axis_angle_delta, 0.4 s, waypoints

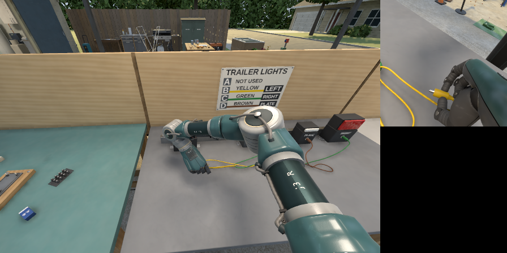R 519 -101 66, 14 -36 -92, -93 -37 0, 2, tips 18 34 106, 20 57 108, 7 45 63, -11 43 56, -22 42 51. Base. Camera 141 -9 590, 79 -6 -60, -8 -100 0

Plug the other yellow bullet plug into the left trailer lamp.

position: 4.5 3.6 -0.7; rotation: 0.00 0.00 1.00 26.6; gripper: 0.0; thumb: 0.1 0.7 -0.4; index: 0.1 -0.8 -0.4; middle: 0.0 0.0 0.0; ring: 0.0 0.0 0.0; little: 0.0 0.0 0.0
base: 0.0 0.0 0.0
